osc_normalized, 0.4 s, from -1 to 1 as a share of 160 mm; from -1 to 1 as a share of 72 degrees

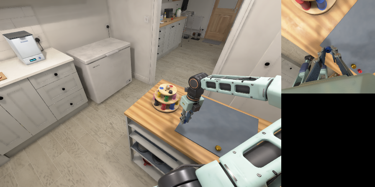R 380 -252 982, 0 -1 -100, 7 -100 1, 22. Base. Camera 1 114 1581, 74 -18 -65, -24 -97 0

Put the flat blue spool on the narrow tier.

[0.380, 0.062, 0.284, 0.000, 0.001, 0.084, 0.76, 0.000, 0.000, 0.000]
